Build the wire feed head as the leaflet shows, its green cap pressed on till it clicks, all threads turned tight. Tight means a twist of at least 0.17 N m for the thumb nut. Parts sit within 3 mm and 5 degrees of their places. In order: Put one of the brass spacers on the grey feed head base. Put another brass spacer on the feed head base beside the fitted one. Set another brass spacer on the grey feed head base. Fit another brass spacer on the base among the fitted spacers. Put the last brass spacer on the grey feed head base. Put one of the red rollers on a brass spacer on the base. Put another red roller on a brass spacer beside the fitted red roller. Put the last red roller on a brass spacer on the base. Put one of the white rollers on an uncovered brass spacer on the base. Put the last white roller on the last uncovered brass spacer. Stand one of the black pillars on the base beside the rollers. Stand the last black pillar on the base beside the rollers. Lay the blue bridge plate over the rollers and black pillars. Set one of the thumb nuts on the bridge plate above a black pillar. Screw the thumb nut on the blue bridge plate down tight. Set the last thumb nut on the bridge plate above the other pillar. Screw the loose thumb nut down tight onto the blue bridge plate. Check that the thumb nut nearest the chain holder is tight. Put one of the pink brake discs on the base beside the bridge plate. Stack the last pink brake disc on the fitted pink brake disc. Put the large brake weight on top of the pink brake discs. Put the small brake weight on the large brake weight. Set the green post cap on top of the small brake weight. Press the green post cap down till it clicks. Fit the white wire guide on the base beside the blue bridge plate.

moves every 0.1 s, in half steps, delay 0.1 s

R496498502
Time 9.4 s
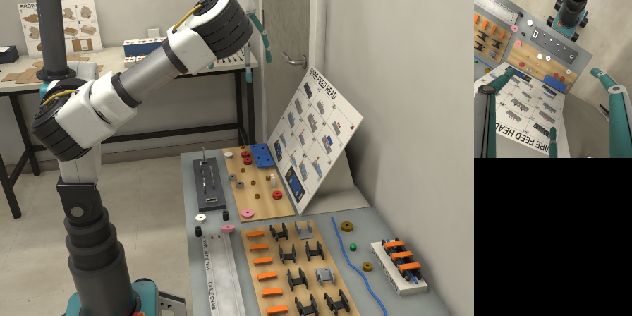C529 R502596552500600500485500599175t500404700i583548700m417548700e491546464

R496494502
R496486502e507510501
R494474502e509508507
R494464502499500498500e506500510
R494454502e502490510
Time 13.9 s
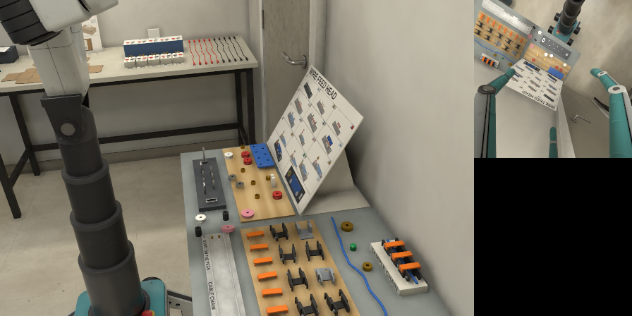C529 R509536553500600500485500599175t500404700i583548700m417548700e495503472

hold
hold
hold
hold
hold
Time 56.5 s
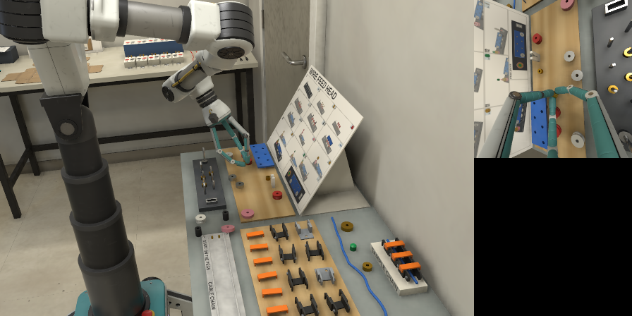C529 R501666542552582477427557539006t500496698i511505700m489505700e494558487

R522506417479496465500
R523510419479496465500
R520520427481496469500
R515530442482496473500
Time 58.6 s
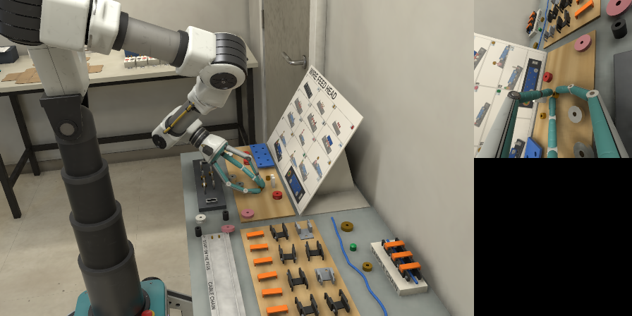C529 R509672520575556465449583524011t500493699i514506700m487506700e490571486

R498496501i507507500m492506500
R498494501501500502500t500497500m494506500
R498488501506500510500i504506500m495506500
R500484500512502519500
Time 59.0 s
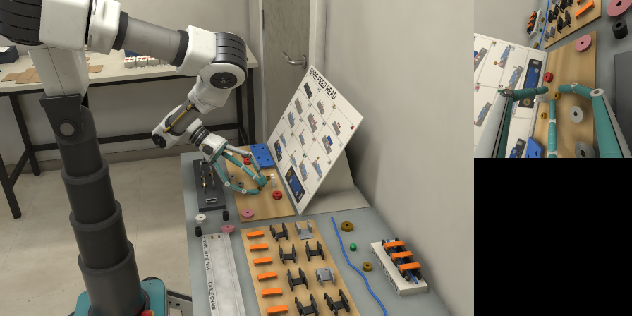C529 R509672520575556465449583524028t500482699i519509699m480510699e490570486

R501480497518504527500i502504501m499504501
R503482497520506533500i499500501m502499501e529462417
R504482498521506537500i496497500m505496500e521478398
R504484500521506537500i495495500m505495500e513492389
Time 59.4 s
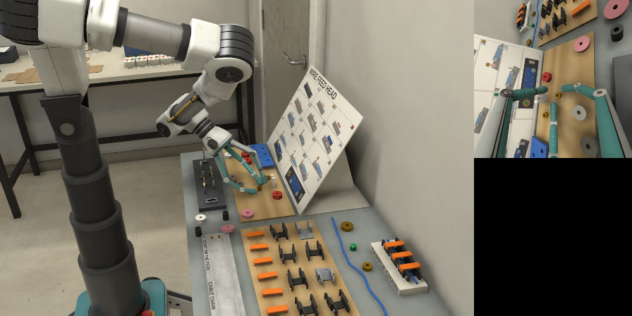C529 R509670519563572470436570534033t500481700i521514700m479514700e496563472

R504484500521506535500i496496500e504502394
R504486500521506535500e502494404
R504486498521506535500
R506486500521504535500
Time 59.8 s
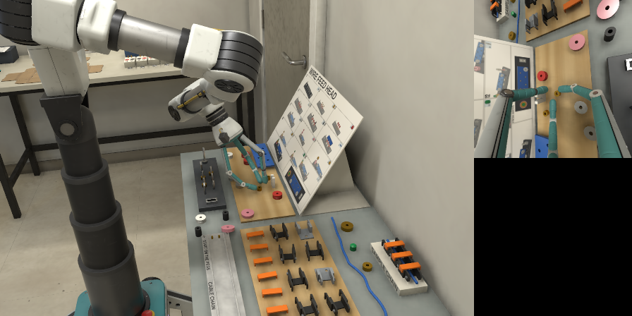C529 R509669519546586477426552543025t500481700i517509700m483510700e496563459

R506488500521504535500
R506488500519506535500
R506488498519506535500
R504490500519504535500
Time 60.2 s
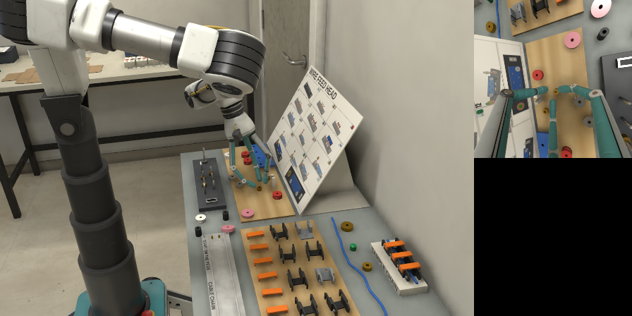C529 R509668520523597488418526551025t500481700i517509700m483509700e496558445

R502494499519504535500
R503500501516504533500
R501502502511502521500
R499504503
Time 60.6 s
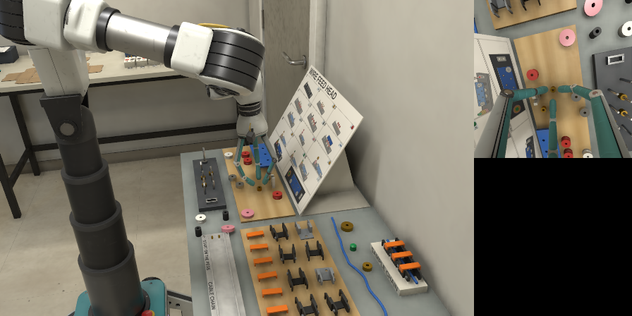C529 R508667520505600498416505555025t500481700i517509700m483509700e495556439

hold
R496502502
R498500501
hold
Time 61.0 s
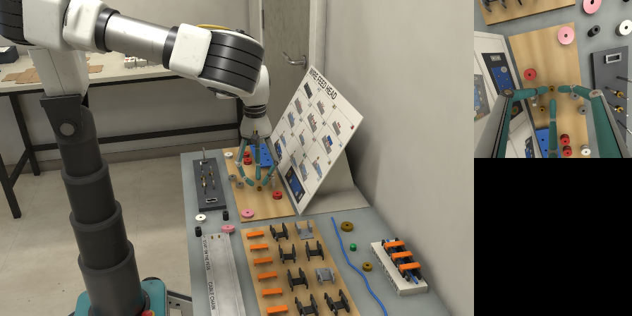C529 R508668520500600500416500555025t500481700i517509700m483509700e495557438

hold
R500504500
R501512497
R501520497
R501522497
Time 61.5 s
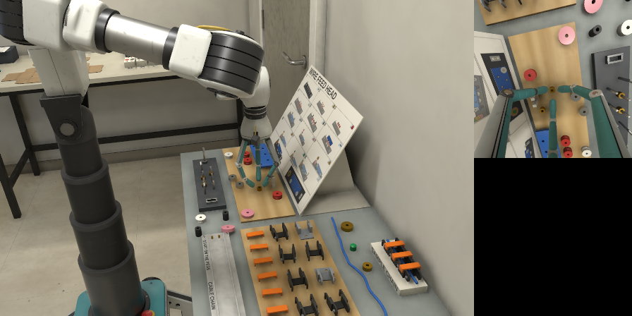C529 R508669520500600500416500555025t500481700i517509700m483509700e495557438

R500518500
R498512501
R497506503
hold
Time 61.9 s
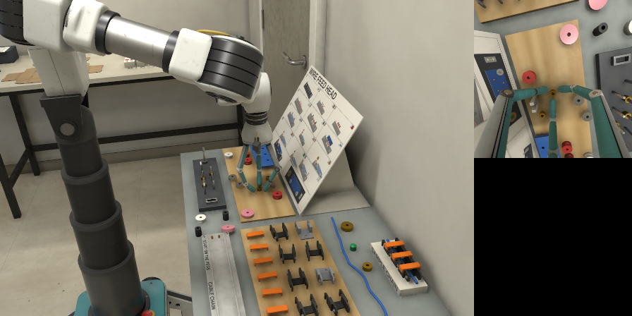C529 R509673520500600500416500555025t500481700i517509700m483509700e495559439

hold
R498500501
Ri499501500
Rt500503500i497500500m503499500
Rt500505500i495498500m505498500
Rt500505500
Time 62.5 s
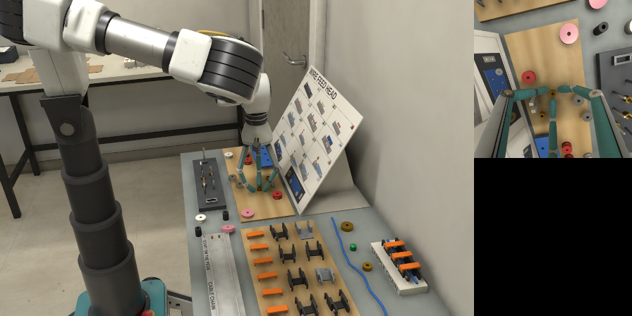C529 R509673520500600500416500555022t500483699i515509699m484509700e495560439

Rt500505500i496498500m504497500
Rt500505500i496498500m504497500
Rt500505500i496498500m504497500
Rt500501500i496498500m505497500
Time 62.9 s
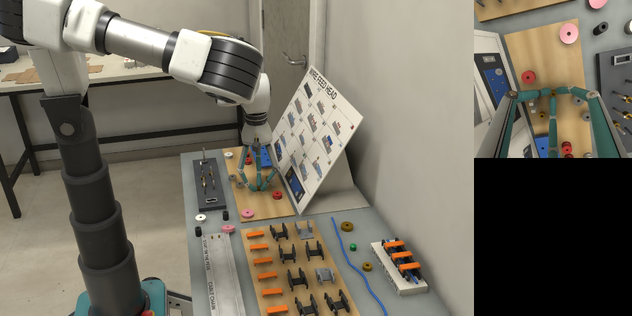C529 R509673520500600500416500555011t500489700i511506700m489506700e495560439

Rt500503498i495497498m505497498
Rt500507497i490494496m509495496
Rt500512495i485492493m514492493
R498498501t500511496i486492494m513493494
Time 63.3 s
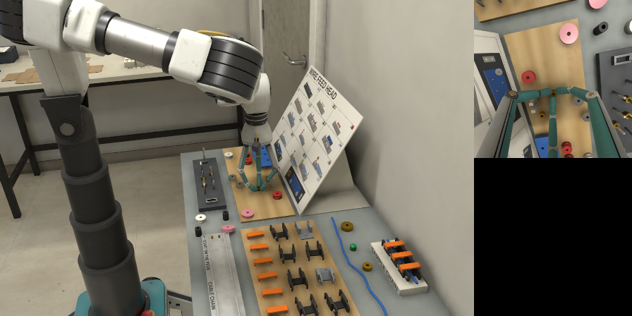C529 R509673520500600500416500555009t500490699i510506699m490505699e494560439

R494480502500504500500
R487458505500508500500t500509497e504474490
R460444514500514500500
R429442523500518500500
